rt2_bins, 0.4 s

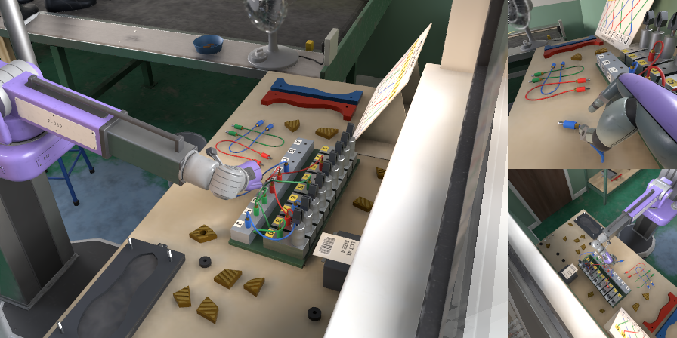R 649 141 51, -58 41 -70, 57 82 0, 9, tips 15 28 122, 15 67 123, 6 36 87, -9 31 78, -18 32 70. Base. Camera 1186 -884 962, -34 72 -61, 92 40 -4

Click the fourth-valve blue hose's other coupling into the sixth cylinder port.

0 103 146 109 139 120 130 232 128 129 128 128 127 128 128 128 128 128 128 128 128 128 128 128 128 128
